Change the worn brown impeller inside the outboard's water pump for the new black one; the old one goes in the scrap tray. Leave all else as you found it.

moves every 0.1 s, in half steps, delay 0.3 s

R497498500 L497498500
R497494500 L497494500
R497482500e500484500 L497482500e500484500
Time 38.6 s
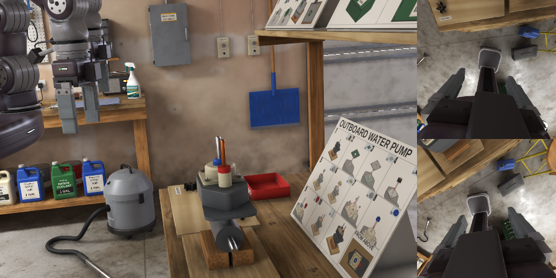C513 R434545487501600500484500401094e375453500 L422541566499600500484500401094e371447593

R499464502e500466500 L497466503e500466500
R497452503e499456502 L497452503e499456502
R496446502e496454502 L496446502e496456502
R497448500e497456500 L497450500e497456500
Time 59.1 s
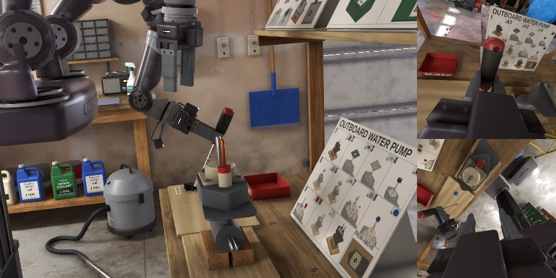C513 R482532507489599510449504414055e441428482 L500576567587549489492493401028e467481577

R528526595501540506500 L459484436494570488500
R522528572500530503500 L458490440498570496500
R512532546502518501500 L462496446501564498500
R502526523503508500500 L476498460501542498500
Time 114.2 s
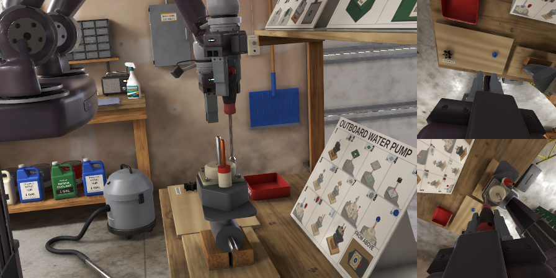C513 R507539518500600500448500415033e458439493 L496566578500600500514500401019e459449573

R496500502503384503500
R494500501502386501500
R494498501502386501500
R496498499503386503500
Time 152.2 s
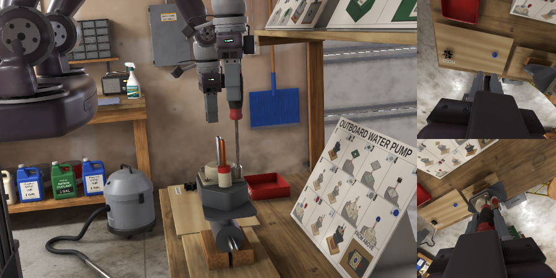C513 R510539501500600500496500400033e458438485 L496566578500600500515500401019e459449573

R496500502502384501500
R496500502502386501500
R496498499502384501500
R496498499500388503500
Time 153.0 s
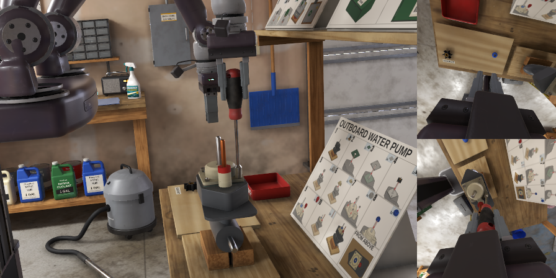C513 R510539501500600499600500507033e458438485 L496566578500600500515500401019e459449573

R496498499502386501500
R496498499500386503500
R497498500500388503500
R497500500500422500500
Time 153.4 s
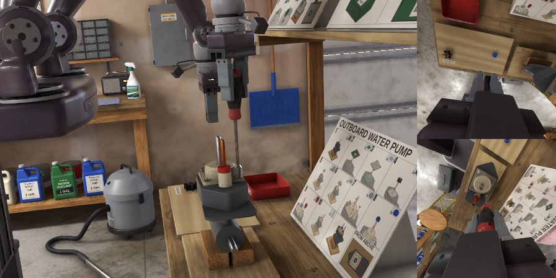C513 R510539501501600500561500579033e457438485 L495566578500600500515500401019e459449573

R496500499500468500500
hold
hold
hold
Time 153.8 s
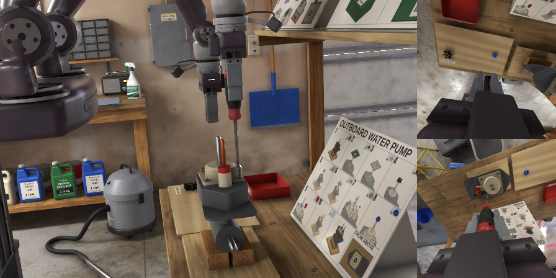C513 R510539501501600500492501600033e457438485 L496566578500600500515500401019e459449573

hold
R498498499500500500515
hold
hold
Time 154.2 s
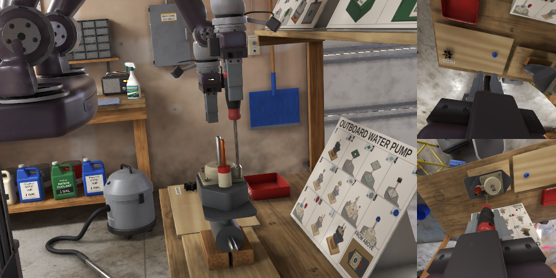C513 R510539501501600500490500600033e457438485 L496566578500600500515500401019e459449573

hold
R496498499500518500500
R496498499500564500500
R497496500500602500500
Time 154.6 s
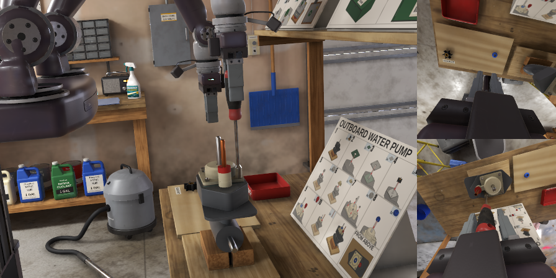C513 R510539501501600500490500599048e457438485 L495566578500600500515500401019e459449573

R498496499498618499500
R498498499498620499500
R497498500500620500500
R497498500500620500500
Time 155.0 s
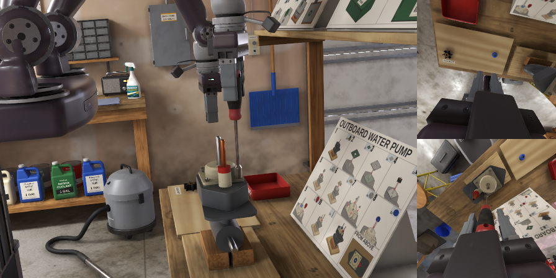C513 R510538501500600500541500591048e457438485 L495566578500600500515500401019e459449573

R498498499498620499500
R498498499498618499500
R497498500500620500500
R497498500500622500500
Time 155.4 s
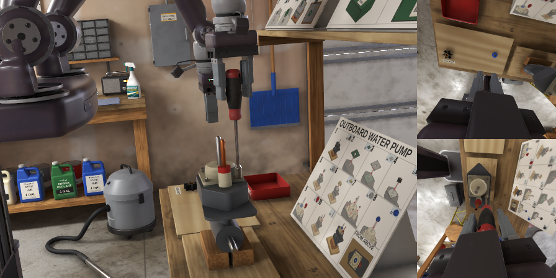C513 R510538501500600500596500527048e458438485 L495566578500600500515500401019e459449573

R497500500498620499500
R497500500498620499500
R496498499500620500500
R497498497500618500500
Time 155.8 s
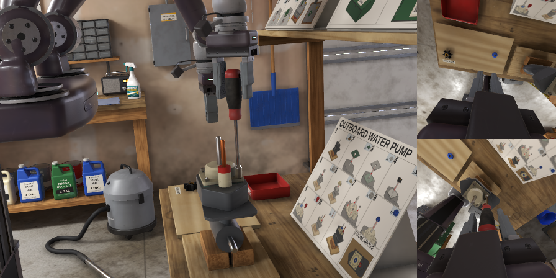C513 R510538501499600500582500443048e458438485 L495566578500600500515500401019e459449573

R498498499498618499500
R498498499498622499500
R497498500501620498500
R497498500501620498500
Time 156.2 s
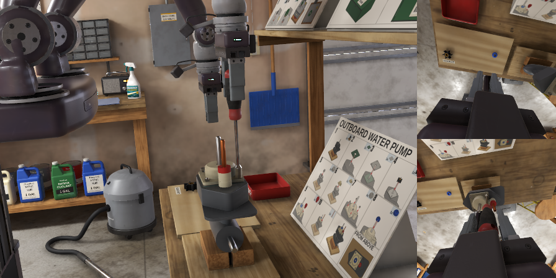C513 R510538501499600500509500400048e458438485 L495566578500600500515500401019e459449573

R497498500498618499500
R498498499498620499500
R498500499500622500500
R498500499500622500500
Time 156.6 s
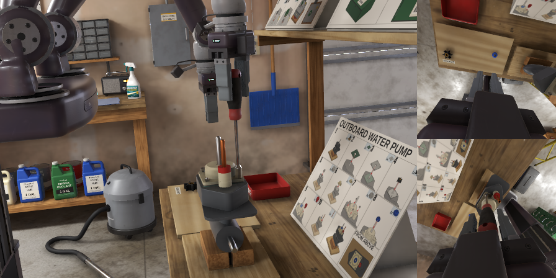C513 R510538501500600501429501429048e457438485 L495566578500600500515500401019e459449573

R497498500498620499500
R497498500498600499460
R496498499501558498460
R497498497500518500461
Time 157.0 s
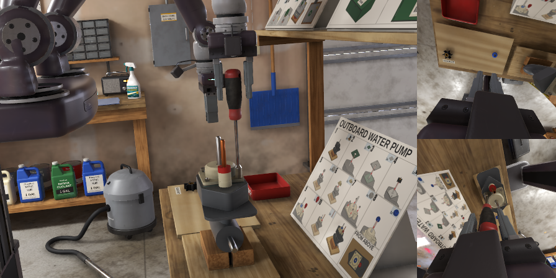C513 R510539501500600500400500510048e458438485 L496566578500600500515500401019e459449573

R497498500500502500500
R497498500500480500500
R497498500500436500500
R497498500500398500500
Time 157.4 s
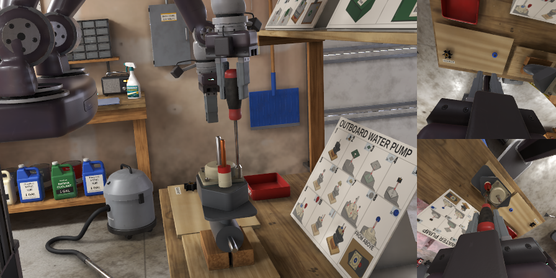C513 R510538501500600500411500545031e457438485 L495566578500600500515500401019e459449573

R498498499502384501500
R498498499502378501500
R498498499502378501500
R497498500501380498500
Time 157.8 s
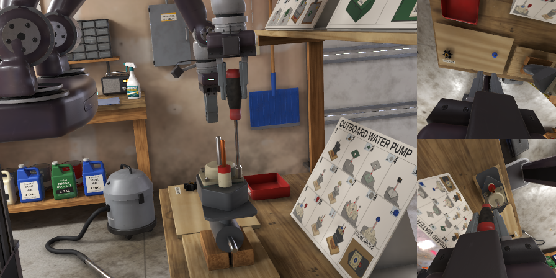C513 R510538501500600500400500495031e457438485 L495566578500600500515500401019e459449573

R497498500503380500500
R497498500502380501500
R497498500502380501500
R497498500502380501500
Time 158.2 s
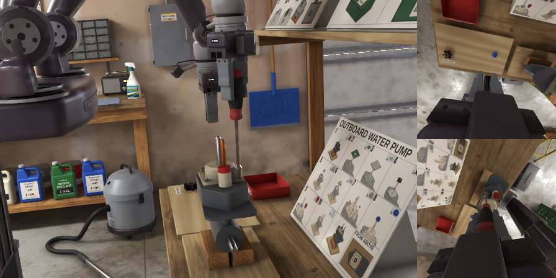C513 R510538501500600500441500419031e458438485 L496566578500600500514500401019e459449573

R497498500502378501500
R497498500502380501500
R496498502502380501500
R496498502502380501500
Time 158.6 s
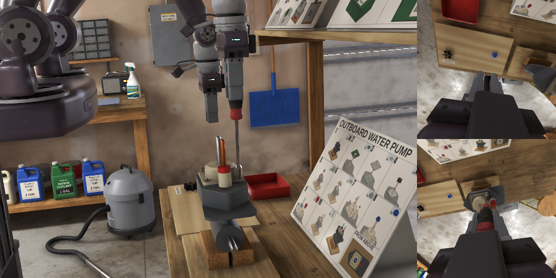C513 R510538501499600500524500403031e458438485 L496566578500600500514500401019e459449573

R497498500503380503500
R497498500503382503500
R496498499502380501500
R494498501502380501500
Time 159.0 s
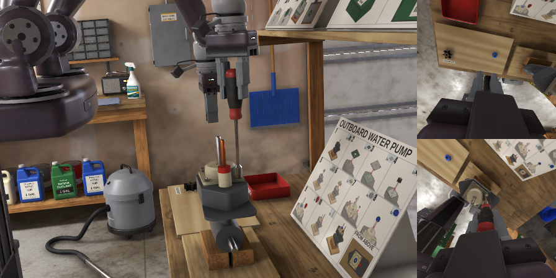C513 R510538501500600499590499457031e458438485 L496566578500600500515500401019e459449573

R497498500502380501500
R497498500500378503500
R497498500500380503500
R496498499502380501500
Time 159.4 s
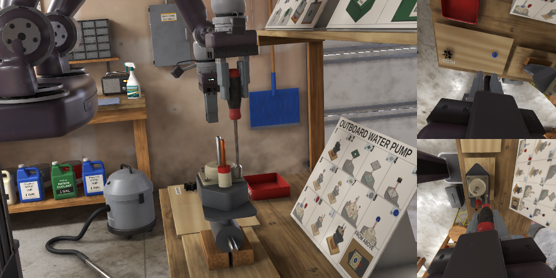C513 R510538501501600499591500542031e457438485 L495566578500600500515500401019e459449573

R496498499502380501500
R496498499502396501500
R496498499500442500500
hold
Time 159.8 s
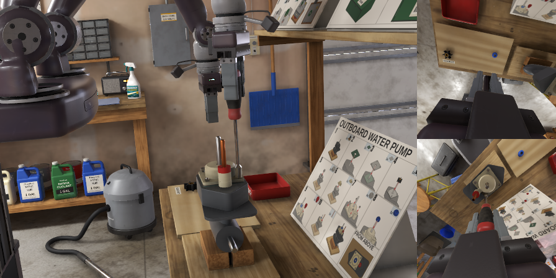C513 R510538501501600500526500597031e457438485 L496566578500600500515500401019e459449573

hold
R498498499499500502517
hold
hold
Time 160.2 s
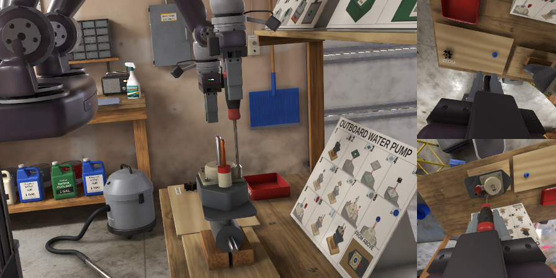C513 R510538501501600500490500599031e457438485 L495566578500600500515500401019e459449573

hold
R497500500500504500500
R497500500500538500500
R497500500500582500500
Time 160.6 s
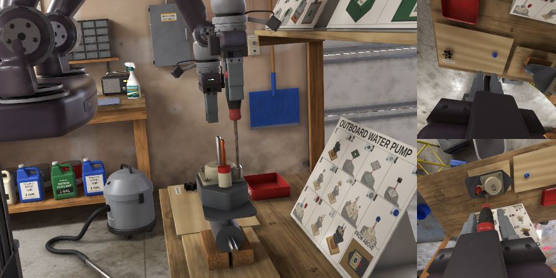C513 R510538501501600499489501599048e457438485 L496566578500600500515500401019e459449573

R498498499501608498500
R498498499500614497500
R496498499498614499500
R496498499500612500500
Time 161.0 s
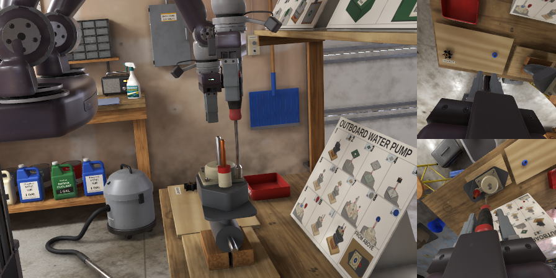C513 R510539501500600499528501596048e458438485 L495566578500600500515500401019e459449573

R498498499500614500500
R498498499500614500500
R497500500498614499500
R497500500498614499500
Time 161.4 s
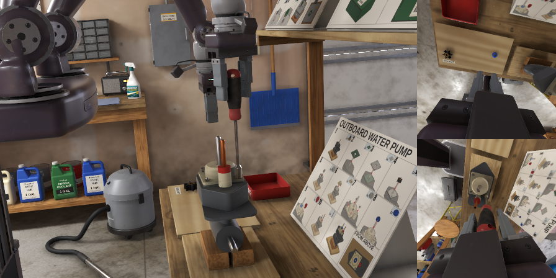C513 R510538501500600500590500544048e457438485 L495566578500600500515500401019e459449573

R497498500500614500500
R497498500500612500500
R498498499500614500500
R498498499500614500500
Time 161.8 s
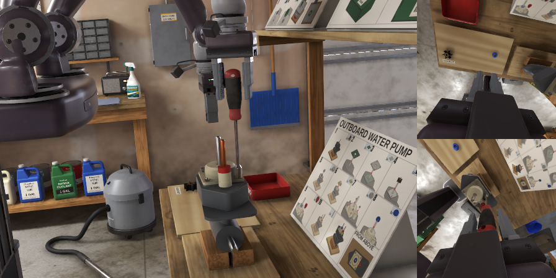C513 R510539501500600500593500463048e458438485 L496566578500600500515500401019e459449573

R497498500498614499500
R497498500498612499500
R497498500500614500500
R498498499500614500500
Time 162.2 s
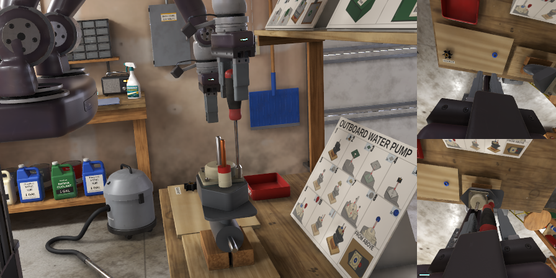C513 R510539501499600500535501406048e458438485 L495566578500600500515500401019e459449573

R498498499498614499500
R498498499498614499500
R496498499500614497500
R496500499500614497500
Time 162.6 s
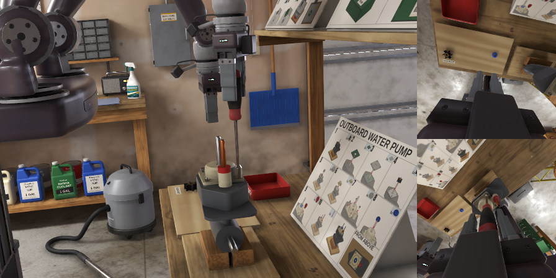C513 R510539501499600500454500411048e458438485 L495566578500600500515500401019e459449573

R497498500500614500500
R497498500500616500500
R498498499498614499500
R498500499498612499500
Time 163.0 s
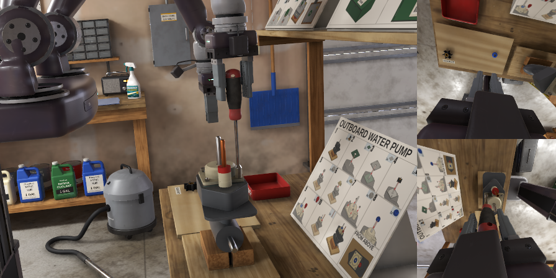C513 R510539501500600500403501474048e457438485 L495566578500600500515500401019e459449573

R497498500500612497500
R496498499500610497460
R496498499500576500460
R498498499500532500464
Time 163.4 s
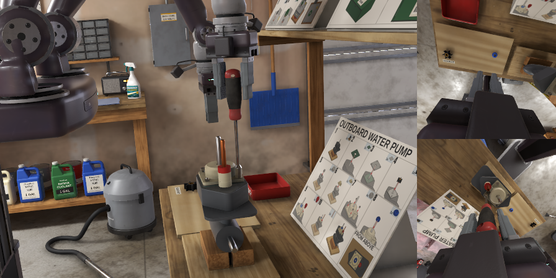C513 R510539501500600500416500555048e458438485 L496566578500600500515500401019e459449573

hold
R498498499500496500500
R496498499500462500500
R496498499500418500500
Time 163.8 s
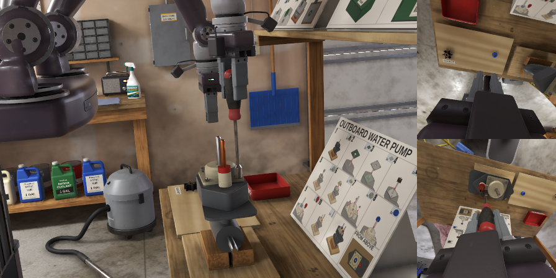C513 R510539501501600500448500586034e457438485 L495566578500600500515500401019e459449573

R497498500500392500500
R498498499502388501500
R498498499502388501500
R498498499502386501500
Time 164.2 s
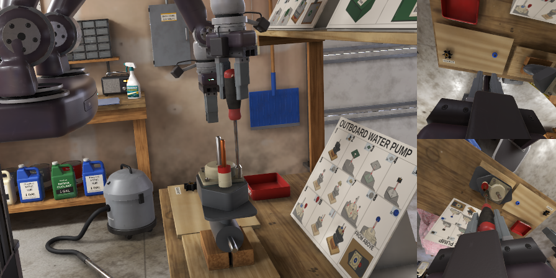C513 R510539501501600500419501559034e457438485 L495566578500600500515500401019e459449573

R497498500500386500500
R497498500500384500500
R497498500502386501500
R497498500502388501500
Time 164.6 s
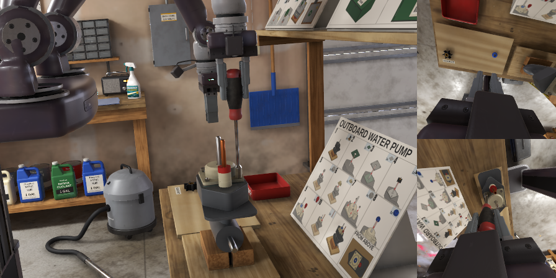C513 R510539501500600501402500481034e457438485 L496566578500600500515500401019e459449573

R497498500502386501500
R497498500502386501500
R497500500502388501500
R497500500502388501500
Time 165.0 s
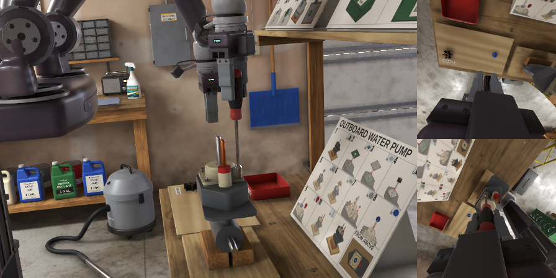C513 R510539501500600500449500414034e458438485 L496566578500600500515500401019e459449573

R497498500502384501500
R497498500502384501500
R497498500502386501500
R497498500502388501500
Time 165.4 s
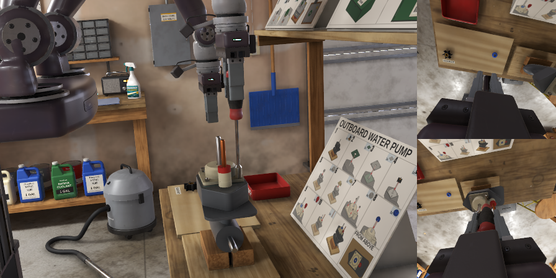C513 R510539501500600500529500404034e458438485 L495566578500600500515500401019e459449573

R497498500502386501500
R496498502502386501500
R496498502502384501500
R496498499502384501500
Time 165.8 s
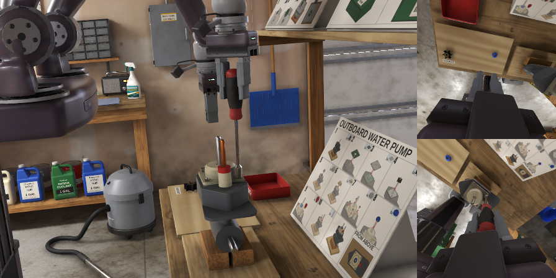C513 R510539501500600499590500457034e458438485 L496566578500600500515500401019e459449573

R496498499503388503500
R497500500500388503500
R497500500500386503500
R496498499502384501500
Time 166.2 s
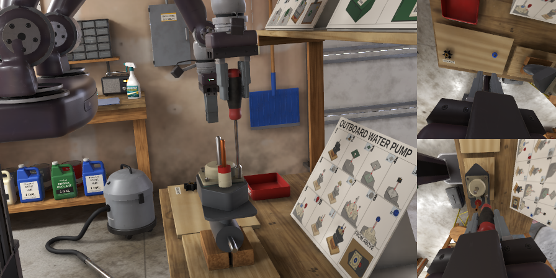C513 R510539501501600499592500538034e457438485 L496566578500600500515500401019e459449573

R496498499502384501500
R496498499502388501500
R497498500499422502500
hold
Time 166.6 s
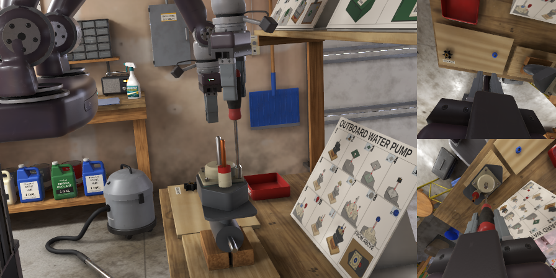C513 R510539501501600500534500594034e457438485 L496566578500600500515500401019e459449573

R496498499500494500500
hold
hold
R498498499499500502515
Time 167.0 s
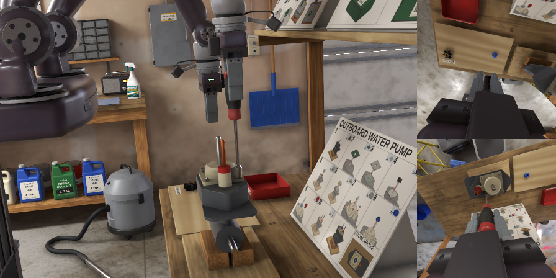C513 R510539502501600499490501599034e457438485 L496566578500600500515500401019e459449573

hold
R497498500500504500500
R497500500500540500500
R497498497500586500500
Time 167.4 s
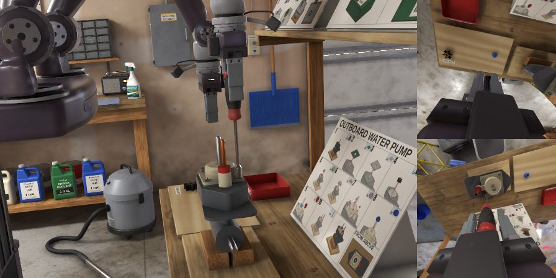C513 R510538501501600499490501599049e457438485 L495566578500600500515500401019e459449573

R497498497500614500500
R497498500500620500500
R497500500498618499500
R497498500498620499500
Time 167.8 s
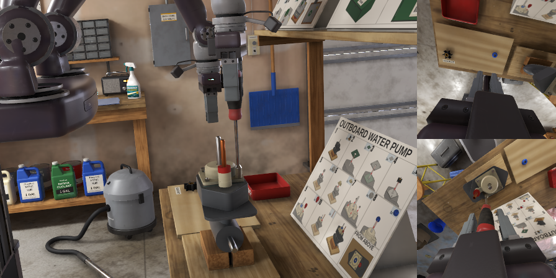C513 R510538501500600500531500595049e457438485 L495566578500600500515500401019e459449573

R497498500498620499500
R498498499498618499500
R498498499500620500500
R498498499500620500500
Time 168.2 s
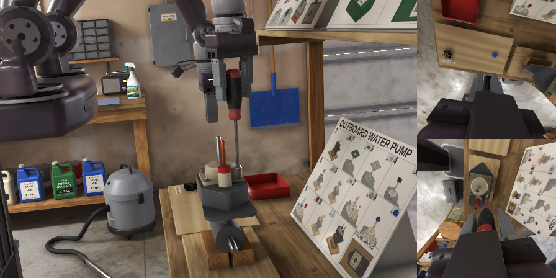C513 R510539501500600499593500537049e458438485 L496566578500600500515500401019e459449573

R497498500498618499500
R497498500498620499500
R497498500500620500500
R498498499500622500500
